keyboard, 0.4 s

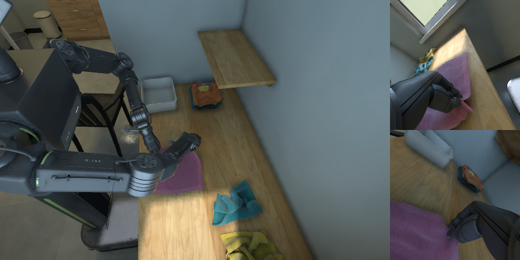R -7 822 547, 0 100 0, 25 0 97, 0, tips 13 30 105, 18 44 106, 3 43 106, -10 38 102, -24 40 92. L -202 822 504, 0 100 0, -53 0 85, 0, tips 10 -33 104, 19 -42 106, 1 -42 105, -10 -38 102, -23 -40 92. Base. Camera 864, 1 78 62, 100 -2 0

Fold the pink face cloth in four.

R> r7 s4 x1 L> r6 s3
